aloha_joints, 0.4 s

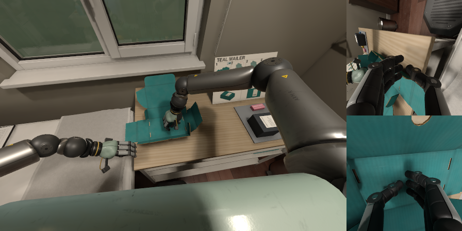R joints 86 20 -111 93 -57 0 66, 497 -20 22, -2 20 -98, -11 97 20, 4, tips 0 -11 144, 23 10 147, 0 11 147, -23 11 147. L joints 29 81 -65 127 -34 11 38, 337 180 67, 7 -74 -67, -7 67 -74, 5, tips 0 13 145, 23 -10 147, 0 -10 147, -23 -11 147. Torso joints 734. Base. Head -5 55. Camera 121 -5 670, 57 -5 -82, -9 -100 0
[0.507, 1.417, -1.133, 2.212, -0.587, 0.184, 0.667, 0.04, 0.000, 0.013, 0.145, 0.023, -0.010, 0.147, 0.000, -0.010, 0.147, -0.023, -0.011, 0.147, 1.506, 0.342, -1.943, 1.621, -0.993, -0.004, 1.156, 0.03, 0.000, -0.011, 0.144, 0.023, 0.010, 0.147, 0.000, 0.011, 0.147, -0.023, 0.011, 0.147, 0.734, 0.000, 0.000, 0.000, -0.087, 0.961]

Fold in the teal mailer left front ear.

[0.615, 1.221, -1.155, 2.020, -0.690, 0.183, 0.662, 0.04, 0.000, 0.013, 0.145, 0.023, -0.010, 0.147, 0.000, -0.011, 0.147, -0.023, -0.010, 0.147, 1.488, 0.342, -1.952, 1.606, -0.976, -0.007, 1.141, 0.16, 0.000, -0.026, 0.149, 0.023, 0.010, 0.146, 0.000, 0.010, 0.147, -0.023, 0.011, 0.146, 0.734, 0.000, 0.000, 0.000, -0.085, 0.961]
